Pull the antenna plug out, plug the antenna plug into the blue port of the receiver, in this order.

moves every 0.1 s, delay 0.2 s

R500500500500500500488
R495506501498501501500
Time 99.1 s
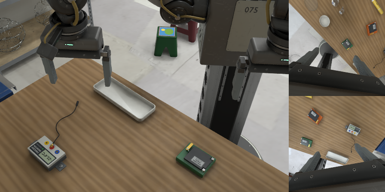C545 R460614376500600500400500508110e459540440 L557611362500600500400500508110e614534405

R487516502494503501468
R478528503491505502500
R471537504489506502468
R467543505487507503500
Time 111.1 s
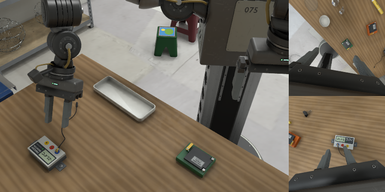C545 R436658384484587453406500533040e429584474 L557611362500600500400500507110e614534405

done
